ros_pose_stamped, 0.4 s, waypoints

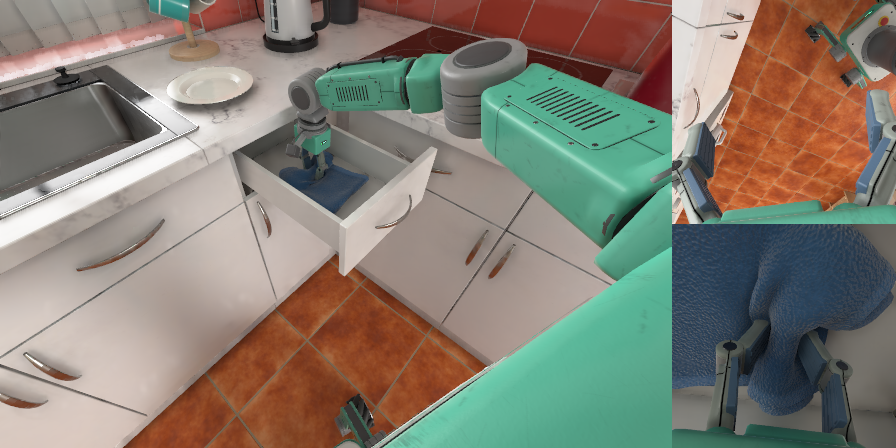R 679 -281 760, 5 2 -100, 94 33 5, 27. L 375 320 1124, 0 0 -100, -50 -86 0, 116. Base. Camera 111 -36 1258, 57 -32 -76, -48 -88 0
right_pose: {position: {x: 0.6793, y: -0.2808, z: 0.7598}, orientation: {x: 0.579, y: 0.815, z: 0.021, w: 0.016}}
right_gripper: {position: 0.0273}
left_pose: {position: {x: 0.3746, y: 0.3204, z: 1.1236}, orientation: {x: 0.965, y: -0.261, z: 0.001, w: 0.001}}
left_gripper: {position: 0.1158}
base: {forward: 0.0000, left: 0.0000, turn_left: 0.000}

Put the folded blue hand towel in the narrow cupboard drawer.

right_pose: {position: {x: 0.6775, y: -0.2807, z: 0.7558}, orientation: {x: 0.578, y: 0.816, z: 0.015, w: 0.011}}
right_gripper: {position: 0.0596}
left_pose: {position: {x: 0.3750, y: 0.3200, z: 1.1237}, orientation: {x: 0.965, y: -0.261, z: 0.001, w: 0.001}}
base: {forward: -0.0001, left: 0.0001, turn_left: 0.000}
